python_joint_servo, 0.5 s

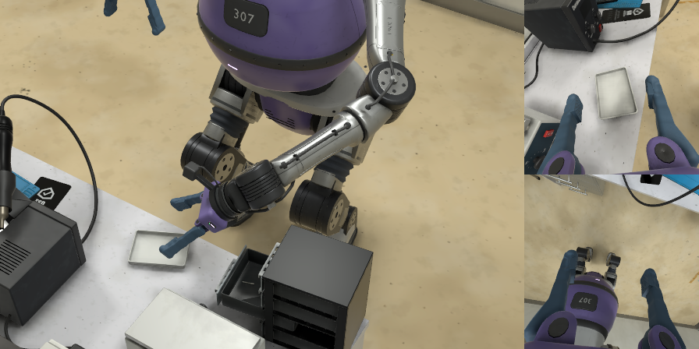R joints 118 15 -94 81 -64 97 -114, 479 -46 322, 0 0 -100, 0 -100 0, 100. L joints 67 31 -66 54 110 -54 120, 701 182 72, 34 -70 -63, -90 -44 0, 100. Torso joints 152. Camera 1505 889 1312, -58 -37 -72, -53 85 -1
right.servo_j([2.064, 0.270, -1.646, 1.416, -1.109, 1.700, -1.983])
right.gripper.move(0.100)
left.servo_j([1.175, 0.548, -1.160, 0.944, 1.927, -0.951, 2.097])
left.gripper.move(0.100)
torso.move(0.152)

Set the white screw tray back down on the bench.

right.servo_j([2.064, 0.270, -1.646, 1.415, -1.109, 1.701, -1.984])
left.servo_j([1.177, 0.771, -1.182, 1.329, 1.888, -0.914, 2.316])
